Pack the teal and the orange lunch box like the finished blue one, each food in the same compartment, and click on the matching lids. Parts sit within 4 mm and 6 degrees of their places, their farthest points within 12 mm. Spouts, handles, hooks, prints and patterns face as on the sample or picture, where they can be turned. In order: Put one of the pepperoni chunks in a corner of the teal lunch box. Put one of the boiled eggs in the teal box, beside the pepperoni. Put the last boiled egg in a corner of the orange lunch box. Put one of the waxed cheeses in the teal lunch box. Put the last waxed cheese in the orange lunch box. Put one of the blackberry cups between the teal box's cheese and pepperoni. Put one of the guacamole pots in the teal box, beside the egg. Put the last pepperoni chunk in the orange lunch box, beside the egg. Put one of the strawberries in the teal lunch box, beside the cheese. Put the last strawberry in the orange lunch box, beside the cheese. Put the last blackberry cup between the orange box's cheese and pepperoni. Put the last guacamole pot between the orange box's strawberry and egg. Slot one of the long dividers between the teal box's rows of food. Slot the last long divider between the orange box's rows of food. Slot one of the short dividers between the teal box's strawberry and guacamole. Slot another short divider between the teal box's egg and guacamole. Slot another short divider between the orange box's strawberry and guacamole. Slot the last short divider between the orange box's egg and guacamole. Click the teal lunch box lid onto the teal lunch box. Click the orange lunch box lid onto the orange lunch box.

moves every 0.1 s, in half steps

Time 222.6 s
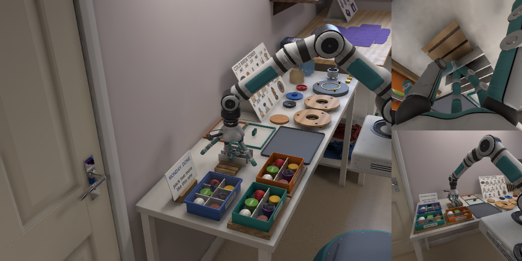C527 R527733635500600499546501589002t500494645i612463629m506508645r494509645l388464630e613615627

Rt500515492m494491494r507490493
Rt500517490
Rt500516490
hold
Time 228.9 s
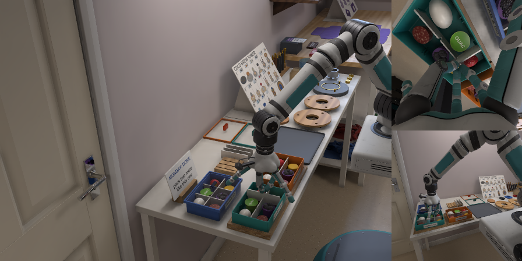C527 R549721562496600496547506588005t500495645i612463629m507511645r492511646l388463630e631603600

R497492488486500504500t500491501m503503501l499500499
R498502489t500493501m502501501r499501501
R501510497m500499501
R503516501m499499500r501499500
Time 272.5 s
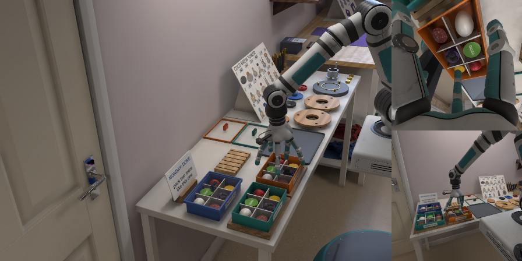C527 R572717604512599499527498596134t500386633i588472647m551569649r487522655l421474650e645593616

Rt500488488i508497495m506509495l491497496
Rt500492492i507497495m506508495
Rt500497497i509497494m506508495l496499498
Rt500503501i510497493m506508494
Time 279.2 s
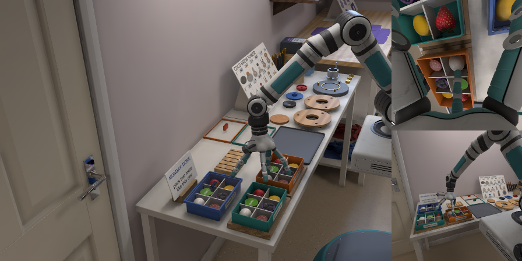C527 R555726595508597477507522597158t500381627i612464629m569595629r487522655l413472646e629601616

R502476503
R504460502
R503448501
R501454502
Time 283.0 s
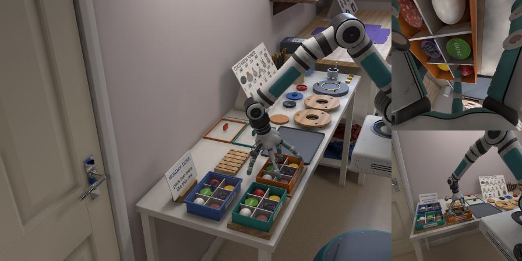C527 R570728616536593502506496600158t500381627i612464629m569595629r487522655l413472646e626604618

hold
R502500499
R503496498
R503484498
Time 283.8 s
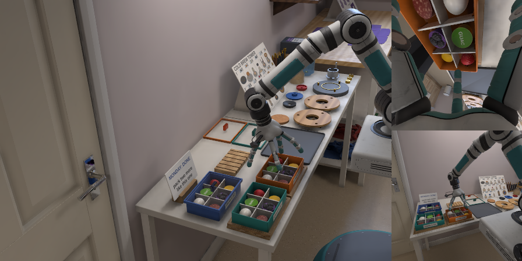C527 R571718617535594502506496600158t500381627i612464629m569595629r487522655l413472646e632599619

R513470525
R509488518
R505494508
hold
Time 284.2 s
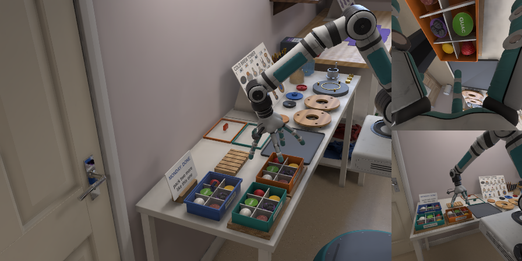C527 R573714621535593502506496600158t500381627i612464629m569595629r487522655l413472646e635598620

hold
R501498502
hold
hold
hold
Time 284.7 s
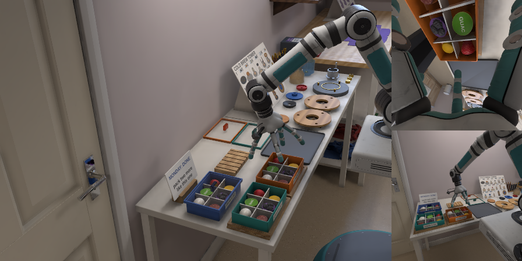C527 R572714621536593502506496600158t500381627i612464629m569595629r487522655l413472646e635598620

R498500501499500510500
R492504503498500523500
R489506505497500540500
R484510505498500549500
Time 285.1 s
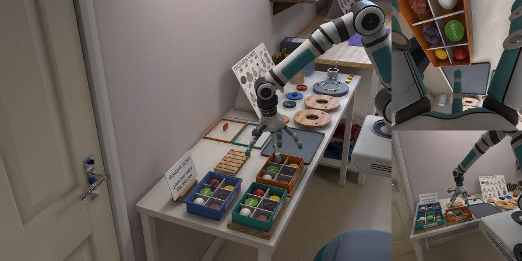C527 R569715622514599501506498600158t500381627i612464629m569595629r487522655l413472646e641595620

R484506505499500539500
R483504504500500522500
R488500503499500510500
R497498502
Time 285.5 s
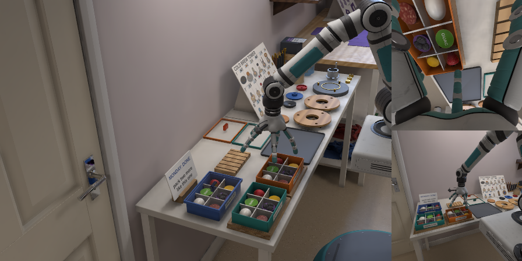C527 R565716622499600500506500600158t500381627i612464629m569595629r487522655l413472646e647592621

hold
R501498502
hold
R503498501
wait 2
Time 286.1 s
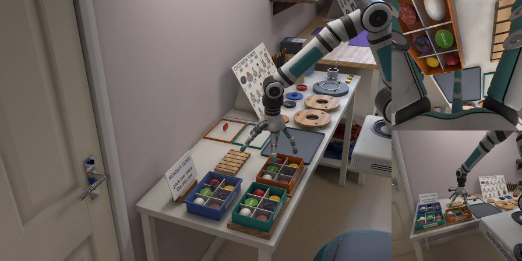C527 R565716622499600500506500600158t500381627i612464629m569595629r487522655l413472646e647592621

R504502500504492502500
R508506497508484505500
R510514494512474507500
R512522492515468509500
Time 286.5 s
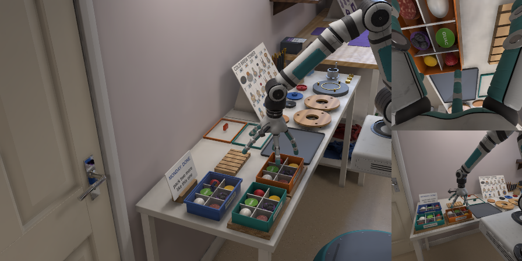C527 R566718622496600505495495600158t500381627i612464629m569595629r487522655l413472646e648592620

R510530496512478507500
R504534500
R501530502
R503522501
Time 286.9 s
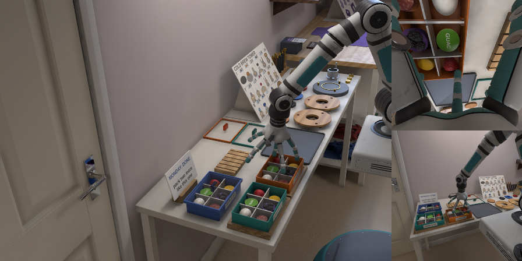C527 R567725621493599510485489598158t500381627i612464629m569595629r487522655l413472646e645593618

R504510500
R506502498
R508498497
R509498499
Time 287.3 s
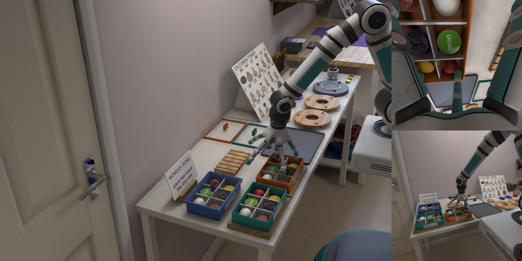C527 R568727621493599510485489598158t500381627i612464629m569595629r488522655l413472646e645593618

R507498500
R506498498
hold
hold
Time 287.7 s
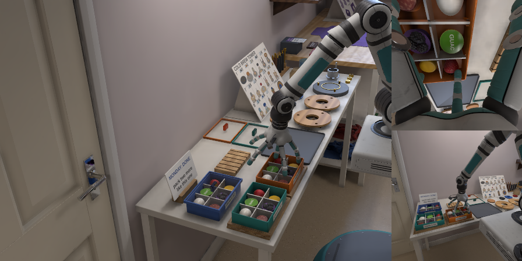C527 R569727620493599510485489598158t500381627i612464629m569595629r488522655l413472646e646593618

R501498502
R499496503
R499486503
R501474502
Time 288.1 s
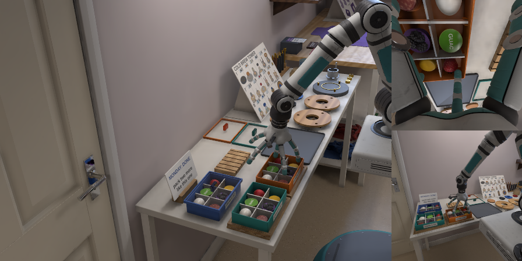C527 R568725621493599510485489598158t500381627i612464629m569595629r488522655l413472646e646593618

R501456502
R503444501
R503450501
R503466501
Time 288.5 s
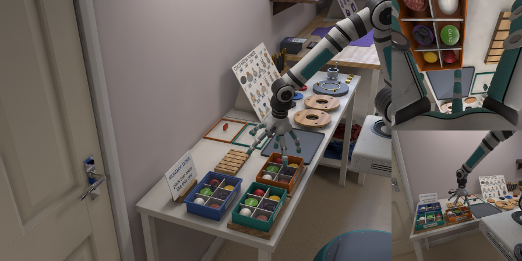C527 R568715621492599510485489598158t500381627i612464629m569595629r488522655l413472646e653590619

R501482502
R501492502
hold
hold
hold
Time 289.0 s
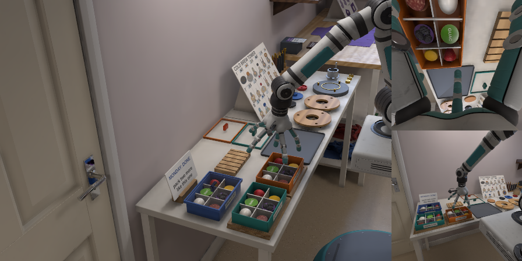C527 R568714621493599510485489598158t500381627i612464629m569595629r488522655l413472646e654590619

R506502498495500496500
R512504497487500491500
R518508495478502483500
R525510494473502479500
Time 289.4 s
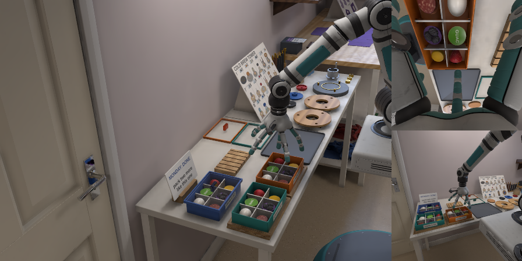C527 R571715619502600498486503599158t500381627i612464629m569595629r488522655l413472646e652591620

R525508494480500484500
R520502494490500492500
R514500496
R506498498
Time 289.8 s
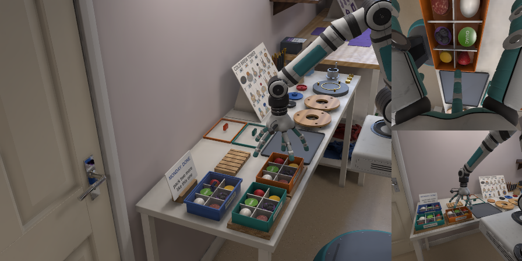C527 R575716618507599491486510598158t500381627i612464629m569595629r488522655l413472646e650591621

hold
R503496501
hold
R503498501
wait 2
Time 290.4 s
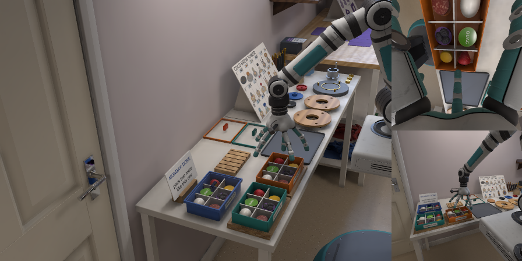C527 R575716618507599491486510599158t500381627i612464629m569595629r488522655l413472646e651591621

R502510499507498496500
R502522499513498491500
R502536499512500492500
R502542499
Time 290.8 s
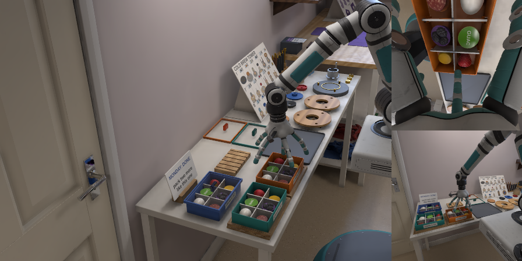C527 R575722617512599498486504599158t500381627i612464629m569595629r488522655l413472646e645593620

R503536501
R504524502
R501510502501500502500
R498500501
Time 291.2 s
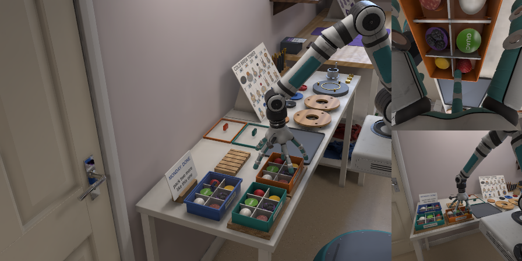C527 R575727618512599499486503599158t500381627i612464629m569595629r487522655l413472646e641595620

R497498502
R497498502
R497498502
R497498502
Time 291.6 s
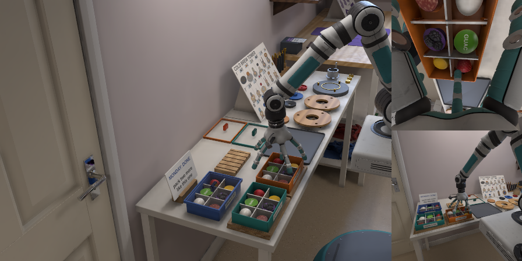C527 R573727618512599499486503599158t500381627i612464629m569595629r487522655l413472646e641595620

hold
hold
R504498500
R504496500
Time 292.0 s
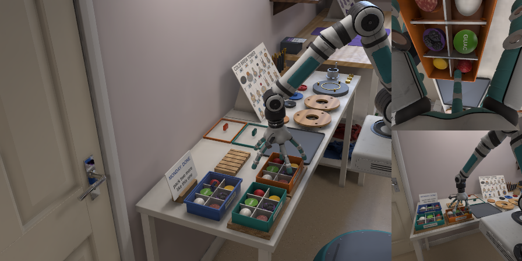C527 R573727618512599499486503599158t500381627i612464629m569595629r487522655l413472646e640595620

R503488501
R504476502
R504456502
R503444501
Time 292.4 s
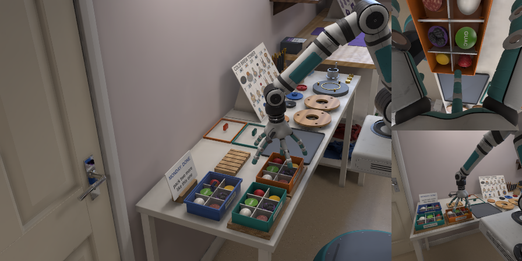C527 R574720618512599499486503599158t500381627i612464629m569595629r487522655l413472646e644593620

R502452499
R503468501
R501482502
R501490502
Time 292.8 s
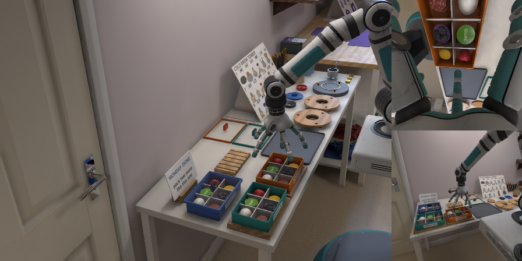C527 R573714618512599499486503599158t500381627i612464629m569595629r487522655l413472646e649592620

hold
hold
hold
R502500499499490503500
R500502500499478510500
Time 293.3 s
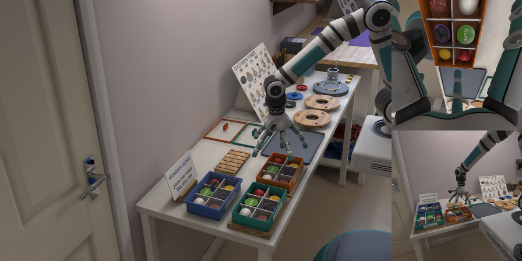C527 R573714618511599499483503598158t500381627i612464629m569595629r487522655l413472646e649592620

R499504498501462516500
R499506498502448522500
R500508496504440526500
R500508496507436526500
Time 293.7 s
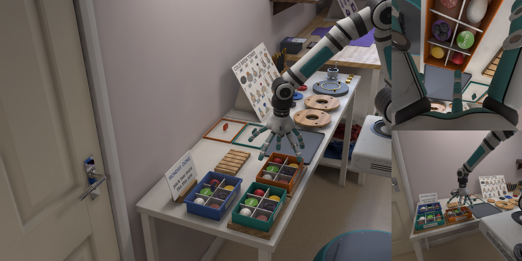C527 R572716617495600502448496585158t500381627i612464629m569595629r487522655l413472646e655590619

R498508497510438527500
R497510499512444523500
R498510497510462515500
R496510498505480508500
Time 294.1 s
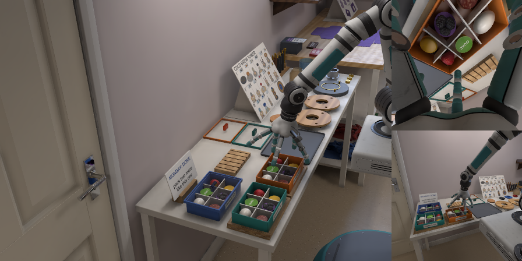C527 R571718616478597504421479557158t500381627i612464629m569595629r487522655l413472646e660589619

R497508499
R500506500
hold
hold
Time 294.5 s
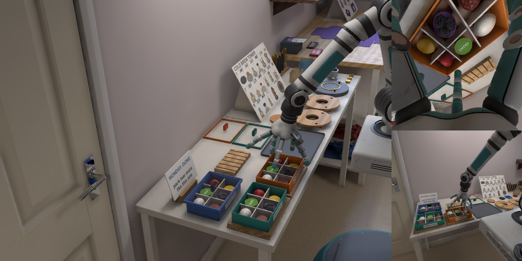C527 R570720616476597505419478554158t500381627i612464629m569595629r487522655l413472646e659589619

hold
R502512503
R502526503498500501500
R502534503
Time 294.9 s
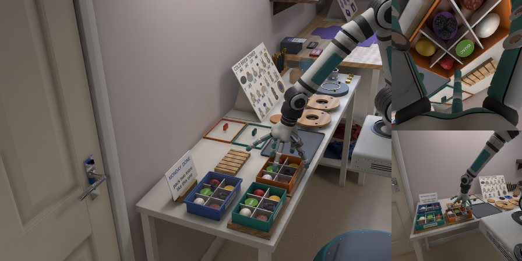C527 R570724616476597504419478555158t500381627i612464629m569595629r487522655l413472646e657589619

R503534501
R503530501
R503520501
R504508502
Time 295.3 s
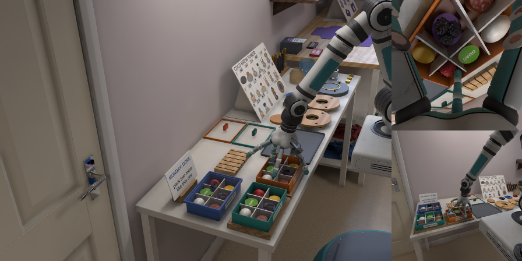C527 R570730616476597504419478555158t500381627i612464629m569595629r487522655l413472646e651591618

R504500502
R507498503
hold
R507498503
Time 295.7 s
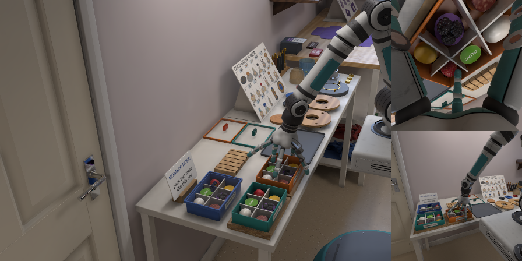C527 R571730617476597504419478555158t500381627i612464629m569595629r487522655l413472646e651591618

hold
R504498502
hold
R500498500
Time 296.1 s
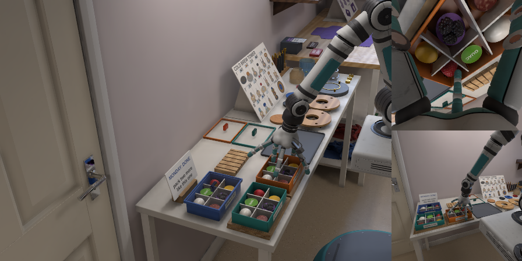C527 R571730617476597504419478555158t500381627i612464629m569595629r487522655l413472646e652591619

R500496500
R500486500
R500472500
R501450502
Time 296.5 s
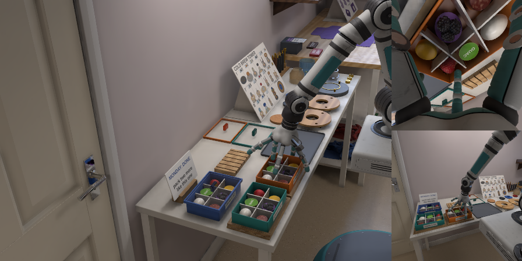C527 R571725617476597504419478555158t500381627i612464629m569595629r487522655l413472646e654590619

R501432502
R503440501
R503460501
R500480500
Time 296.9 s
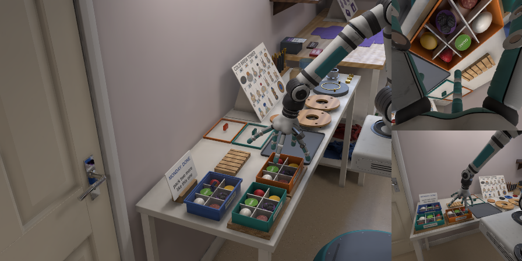C527 R571714617476597504419478555158t500381627i612464629m569595629r487522655l413472646e664588619

R500490500
R501496502
hold
hold
hold
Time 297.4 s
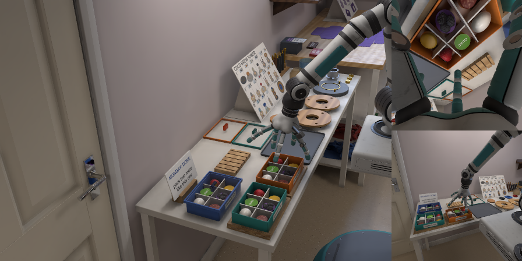C527 R571714617476597504419478555158t500381627i612464629m569595629r487522655l413472646e664588619

R497500488499500498500
R488500470500500496500
R473502443500500493500
R464502421498500489500
